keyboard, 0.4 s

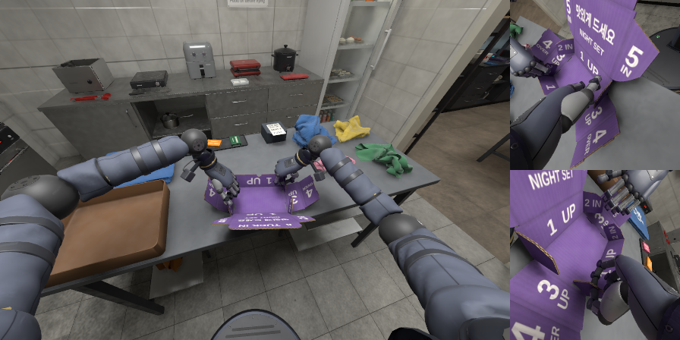R 121 533 472, 7 98 18, -100 7 -2, 0, tips 19 37 106, 23 52 108, 7 44 63, -10 42 57, -22 41 51. L -137 496 382, -32 95 3, -94 -33 7, 0, tips 64 -96 79, 23 -81 105, 5 -84 111, -13 -78 106, -31 -69 91. Base. Camera 1419, 0 70 72, 100 0 0

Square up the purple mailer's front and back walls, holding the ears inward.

R> a1 f8 s4 index 0 0 -1 L> f6
